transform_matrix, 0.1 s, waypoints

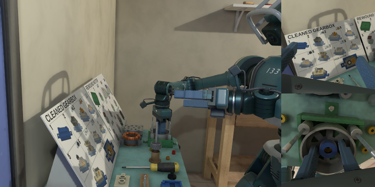R 460 -186 46, 0 0 -100, 20 -98 0, 38. L 477 220 297, 89 -45 -7, -44 -81 -38, 110. Base. Camera 670 921 453, -10 -98 -20, -99 9 4
right matrix: 0.979 0.205 0.001 0.460 0.205 -0.979 0.002 -0.186 0.001 -0.002 -1.000 0.046; gripper: 0.038
left matrix: -0.117 -0.443 0.889 0.477 -0.371 -0.811 -0.453 0.220 0.921 -0.383 -0.070 0.297; gripper: 0.110
base: 0.000 0.000 0.000

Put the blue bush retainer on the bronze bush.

right matrix: 0.979 0.205 0.000 0.460 0.205 -0.979 -0.007 -0.186 -0.001 0.007 -1.000 0.048
left matrix: -0.117 -0.443 0.889 0.476 -0.371 -0.811 -0.453 0.220 0.921 -0.383 -0.070 0.297
